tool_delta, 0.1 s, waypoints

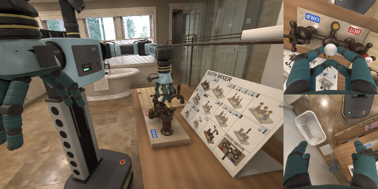R -187 112 212, 0 100 0, 29 0 96, 112, tips 19 -66 131, 19 66 131, -19 66 131, -19 -66 131. L 98 257 598, 1 100 -1, -37 1 93, 24, tips 18 20 130, 19 -21 131, -19 -5 126, -19 5 127. Base. Camera 416, -2 36 93, 100 7 0

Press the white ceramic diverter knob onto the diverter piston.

R500500500500500500500 L500499498500501500505t500504499i500496499m500496500r500504500 B500500500
